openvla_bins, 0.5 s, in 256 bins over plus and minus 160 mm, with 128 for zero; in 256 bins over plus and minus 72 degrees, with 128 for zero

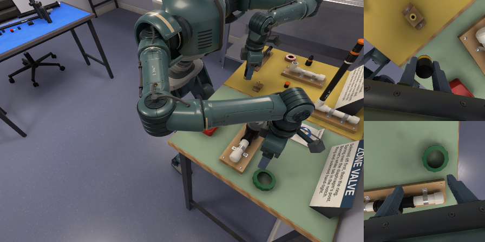R 260 98 592, 6 64 77, -57 65 -50, 86. L 277 -196 821, 6 63 77, -7 78 -63, 29. Base. Camera 638, -6 -63 -77

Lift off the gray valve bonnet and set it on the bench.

126 45 156 129 128 128 138 128 128 128 128 128 128 0 128 128 128
